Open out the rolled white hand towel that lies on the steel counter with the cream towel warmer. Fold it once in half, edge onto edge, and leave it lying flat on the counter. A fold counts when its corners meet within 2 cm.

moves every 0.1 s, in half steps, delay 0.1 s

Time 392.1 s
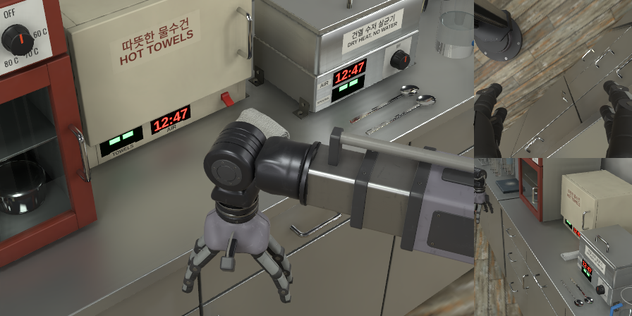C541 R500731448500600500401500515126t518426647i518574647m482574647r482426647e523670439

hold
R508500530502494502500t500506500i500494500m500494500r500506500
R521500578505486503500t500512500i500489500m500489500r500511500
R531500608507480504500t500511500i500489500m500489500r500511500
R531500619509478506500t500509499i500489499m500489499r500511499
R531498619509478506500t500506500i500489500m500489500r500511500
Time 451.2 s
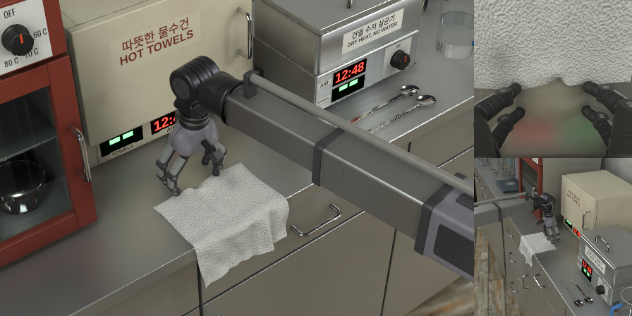C541 R475764549492599510420499441080t519452646i518548646m482547647r482452646e498703526

R461502551502500498500
R463502550
R470502539502500500500
R478502528
R486502518t500502500i500498501
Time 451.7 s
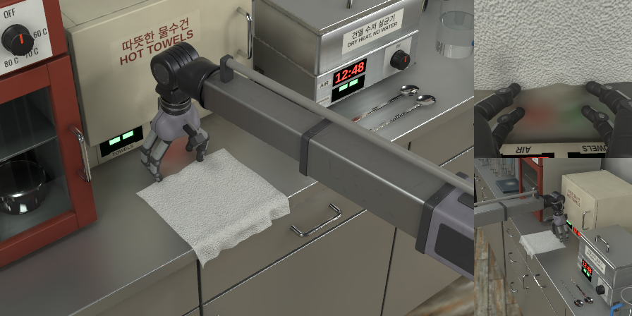C541 R468764559493599509420500440084t518451647i518550646m482547647r482452646e489703536

Ri500497501
hold
Rt500502500i500496501
hold
Ri500495501
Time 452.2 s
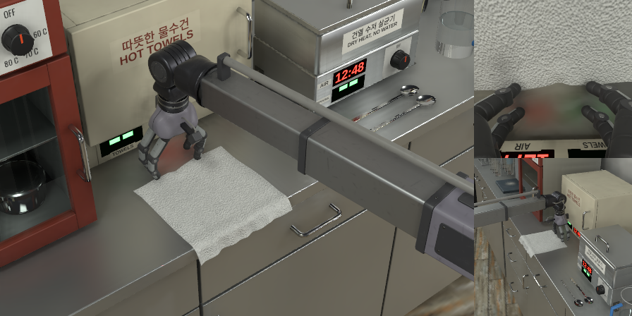C541 R467764560493599509420500440083t518451647i518550646m482547647r482452646e489703537

Rt500503500
Ri500494501
hold
Ri500493502
hold
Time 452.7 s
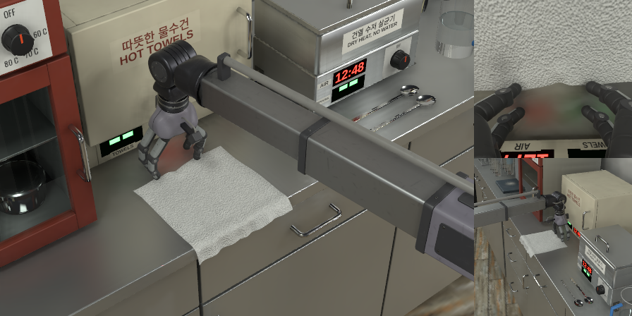C541 R467764560493599509420499440082t518452646i518550646m482547647r482452646e489703537

hold
Ri500493501
Rt501502501i500492501
hold
hold
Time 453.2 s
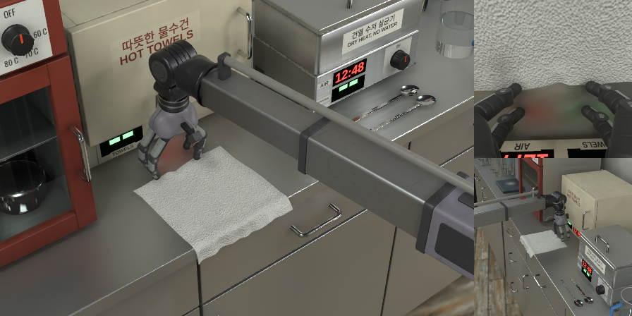C541 R467764560492599509420499440082t518452647i518550647m482547647r482452646e489703537

Ri500491501
hold
hold
hold
hold
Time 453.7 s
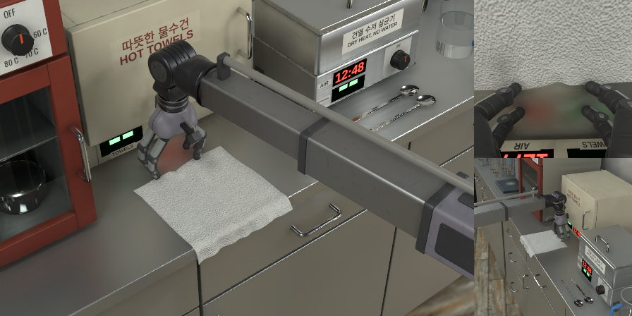C541 R467764560493599509420499440082t519452647i518549647m482547647r482452646e489703537

R494502511i500490500
R490502516504502501500
R488502518505502503500
R489500516505500503500t499502500
Ri500497501
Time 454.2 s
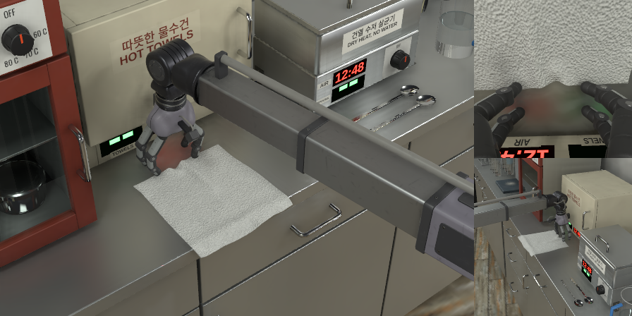C541 R466764562492599510420500441073t519453647i518542646m482547647r482452646e488703539

Rt499501500i500499501
Ri500501501
R497502504i500502501
Rt500499500i500504501
Ri500505501
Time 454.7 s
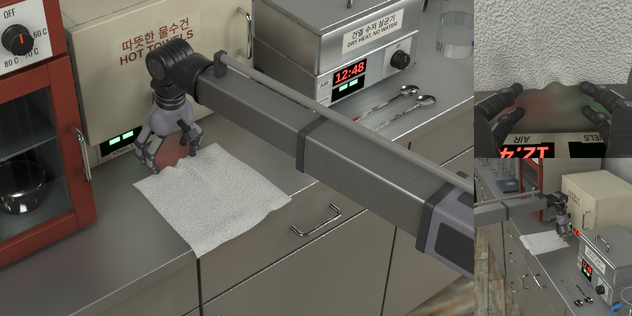C541 R465764562492599511420500440072t518454647i518542646m482547647r482452646e488703539

R497500504504500503500i500506501
R498494502516500511500t500498500i500507501
R501486496528502520500t500503500i500497501m500498500r500503500
R504478491532506525500t500509500i500489500m500492500r500509500
R508474489527514526500t500512500i500489499m500489499r500512500
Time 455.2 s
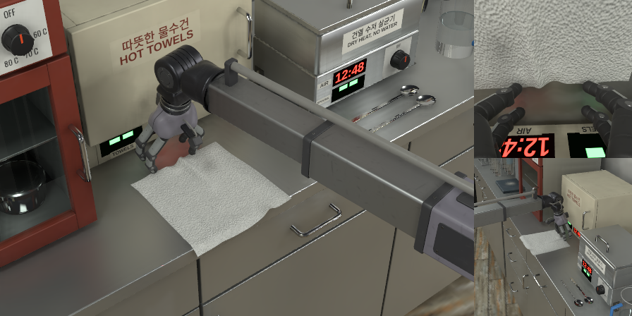C541 R465761562480594526419499442070t518456647i518542647m482545647r482455646e495703529

R511480488513530525500t500512500i500489499m500489500r500512500
R511488488499546524500t500512500i500488500m500488500r500512500
R508494489489556524500t500512500i500488500m500488500r500512500
R508498489485556523500t500511500i500490500m500488500r500512500
R508498489485554523500t500505500m500495500r500505500
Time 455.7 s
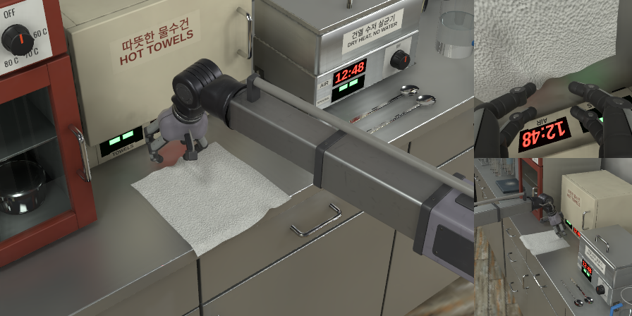C541 R468758560473589536404479480034t518475647i518525647m482528647r482473646e502703520

R508498489485554523500t500503500m500495500r500505500
R506500491485554523500t500506498i500492498m500492498r500508498
R506500491483554523500t500516494i500478492m500477492r500522492
R508500491483554523500t500502499i500497499m500496499r500503499
R508498491483554523500t500495502i500506502m500505502r500495502
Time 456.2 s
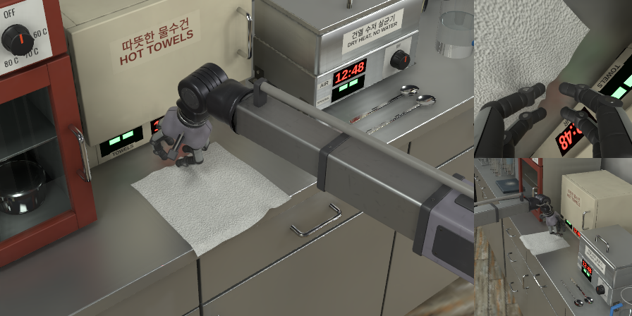C541 R470758557472589537415460533006t518488643i518509642m482511642r482489642e505703517

R508500491483556523500i500513504m500511504
R506500491483554521500
R506500493486544518500
R505500495491530514500
R503500496494516507500
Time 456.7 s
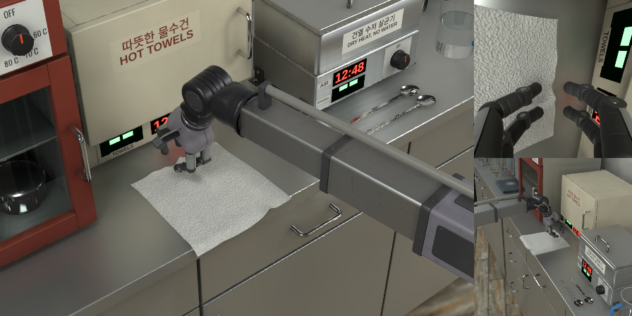C541 R471758555472589537445454569028t518478647i518522646m482521646r482479646e507703515

hold
R500500500500500500500
hold
R500502502498500498500
R491514512490496490500
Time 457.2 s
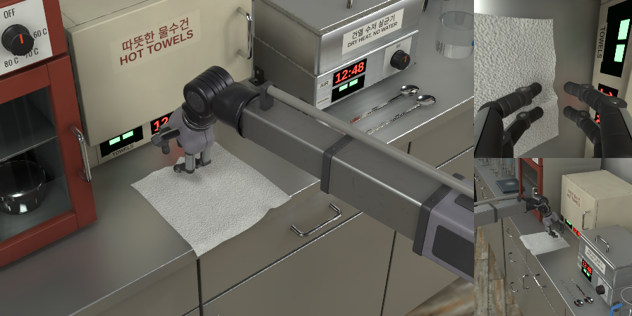C541 R472758555473589537447454571028t518478647i518522646m482522646r482478646e506703515

R485524521479494481500
R488526518472496478500
R494522509470498477500
R499516504472498478500
R499512504472500478500
